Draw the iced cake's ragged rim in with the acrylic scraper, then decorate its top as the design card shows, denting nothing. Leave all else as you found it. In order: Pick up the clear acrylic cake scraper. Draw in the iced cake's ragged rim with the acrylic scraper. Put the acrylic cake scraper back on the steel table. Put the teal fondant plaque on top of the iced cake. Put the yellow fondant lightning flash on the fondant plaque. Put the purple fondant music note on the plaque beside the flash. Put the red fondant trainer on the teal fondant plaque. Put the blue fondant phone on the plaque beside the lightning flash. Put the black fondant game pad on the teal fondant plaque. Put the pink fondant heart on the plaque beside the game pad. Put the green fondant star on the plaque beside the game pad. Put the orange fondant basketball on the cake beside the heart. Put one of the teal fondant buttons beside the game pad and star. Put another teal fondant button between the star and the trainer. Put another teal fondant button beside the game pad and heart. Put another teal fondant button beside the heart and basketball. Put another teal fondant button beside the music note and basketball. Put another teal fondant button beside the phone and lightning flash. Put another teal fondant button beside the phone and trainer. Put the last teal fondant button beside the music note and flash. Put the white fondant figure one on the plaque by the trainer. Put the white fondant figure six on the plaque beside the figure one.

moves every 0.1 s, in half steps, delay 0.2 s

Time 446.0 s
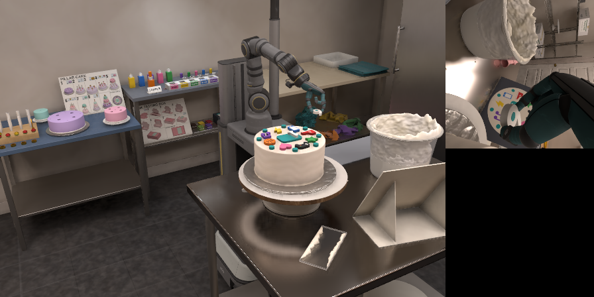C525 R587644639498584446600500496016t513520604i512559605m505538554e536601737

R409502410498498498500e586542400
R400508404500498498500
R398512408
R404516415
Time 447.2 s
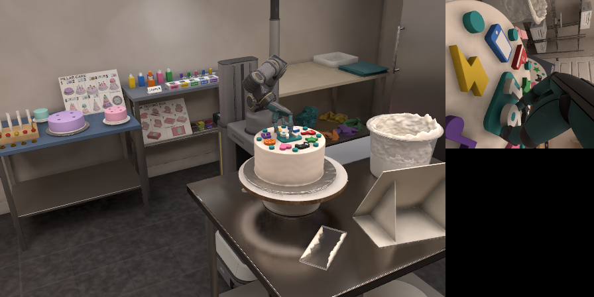C525 R552653607499584445600500498016t513520604i512559605m505538554e555616703

hold
hold
hold
hold
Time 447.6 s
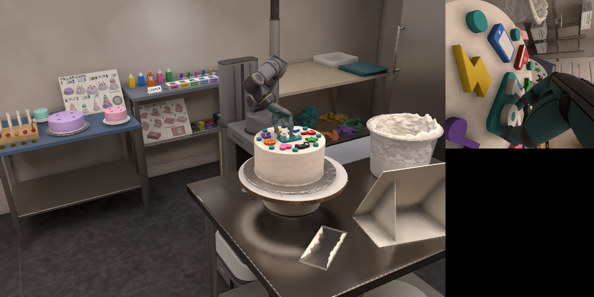C525 R552653607499584446600500498016t512520605i513559605m505538554e555617703

R500500502
hold
hold
Rt502506499
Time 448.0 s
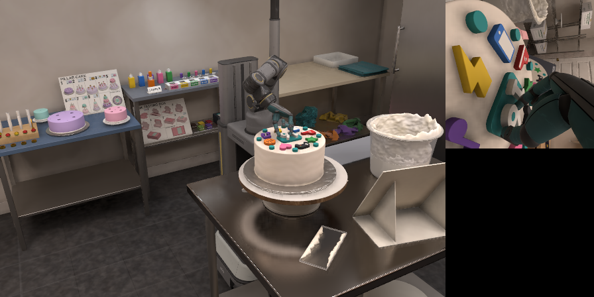C525 R552653608499584446600500498016t511520605i514559605m505538554e556616703

hold
hold
Rt501505499i500495499
Rt500501500i500499500
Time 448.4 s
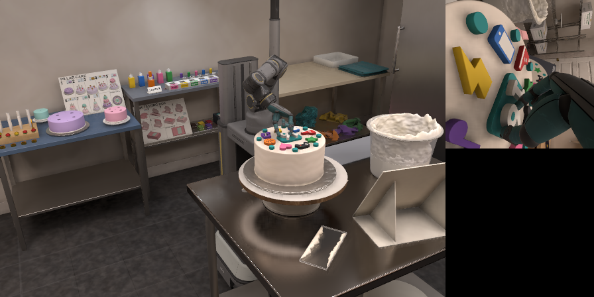C525 R552653608499584446600500498016t512520605i514559605m505538554e556616703

Rt499499500i500501500
Rt499499500i500501500
Rt499498500i500502500
Rt500497500i501503500
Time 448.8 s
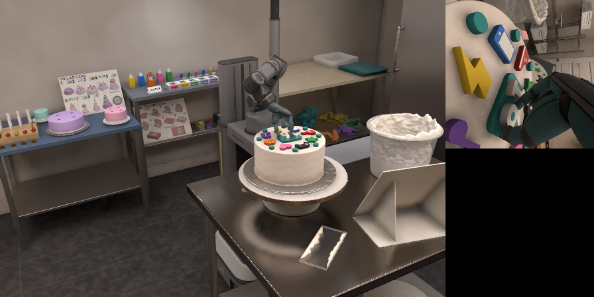C525 R552653608499584446600500498018t512519605i513560606m505538554e556616703

Rt500496500i501504500
Rt500496500i500503500
Rm500500501
Ri499500500m500499503
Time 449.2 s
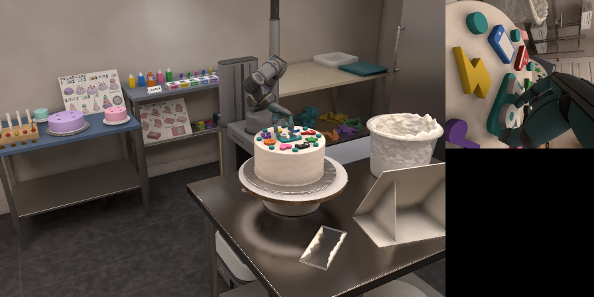C525 R552653608499584446600500498022t512516605i514564606m505538554e556616703

R500496500t501500500m500499505
R500482500m500499506
R499464504m500500505e500498502
R498444521
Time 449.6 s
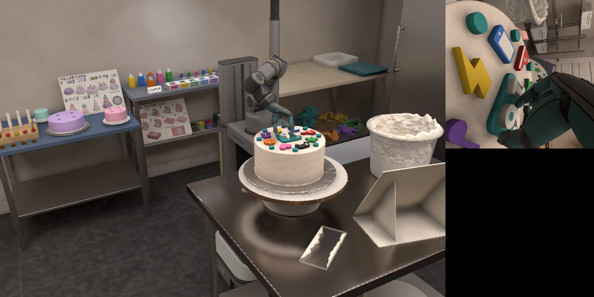C525 R552653608499584446600500498024t512514605i513564606m505537558e556616703

R499434545
R496434582m500500501
R495444607
R494464605e479442612
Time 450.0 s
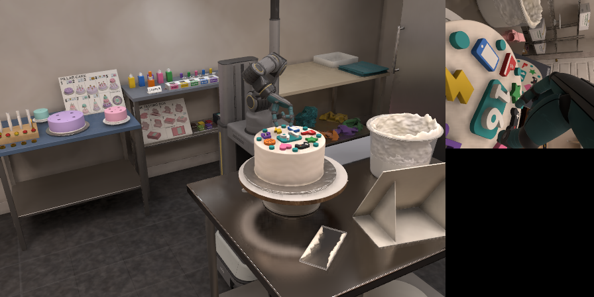C525 R552643612499584445600500498024t513514605i513564606m505537562e556614706

R494478585e468458596
R495486568e449468585
R496486564
R495488570e346488597
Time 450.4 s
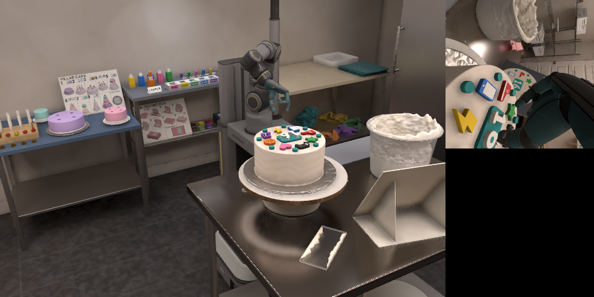C525 R551637630499583445600500498024t513514605i513564606m505536562e552604724

R495486580
R493478587
R495474587
R497480576
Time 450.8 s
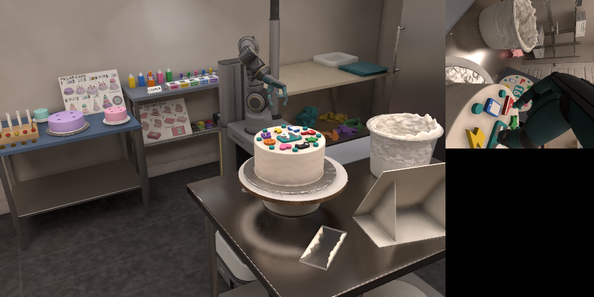C525 R550635642499584445600500498024t513514605i513564606m505536562e530601741

R497488560
R498492541
R500496522
hold
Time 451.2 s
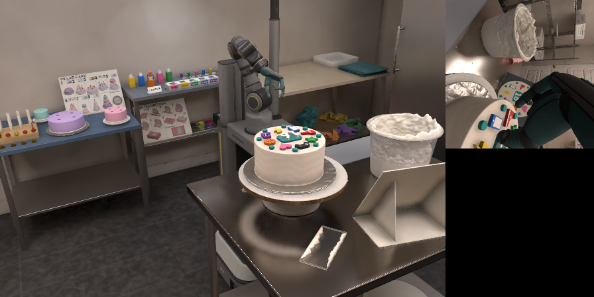C525 R550631656499583445600500498024t513514605i513564606m505536562e519605755

hold
hold
hold
hold
hold
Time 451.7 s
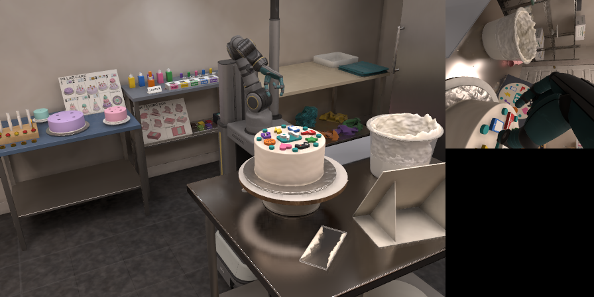C525 R550631658499584446600500498024t513514605i513564606m505536562e518606757

R501500496
hold
hold
R500500498
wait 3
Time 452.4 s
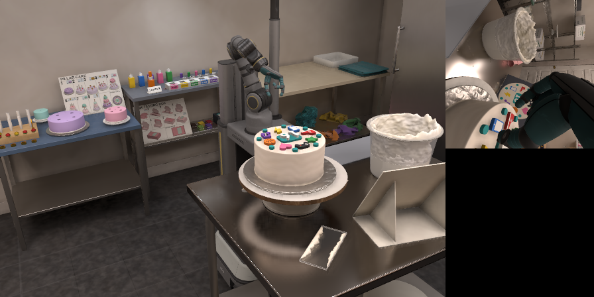C525 R550631657499584446600500498024t513514605i513564606m505536562e518606757

hold
hold
hold
hold
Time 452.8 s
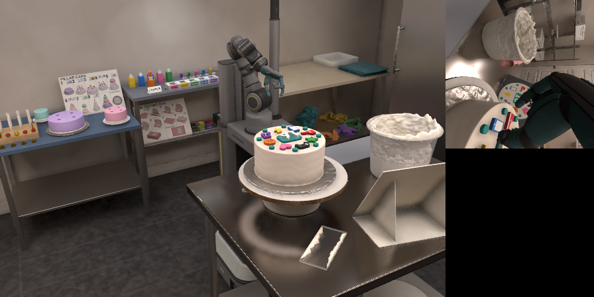C525 R550631657499584446600500498024t513514605i513564606m505536562e518606757

hold
hold
hold
hold
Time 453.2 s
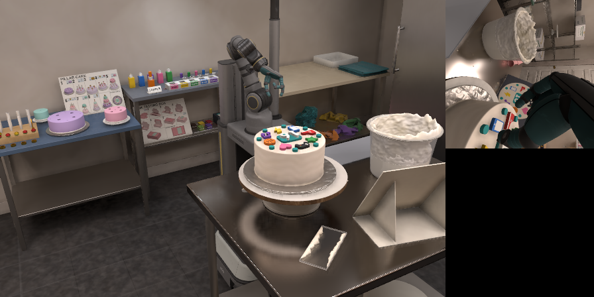C525 R550631657499584446600500498024t513514605i513564606m505536562e518606757

done
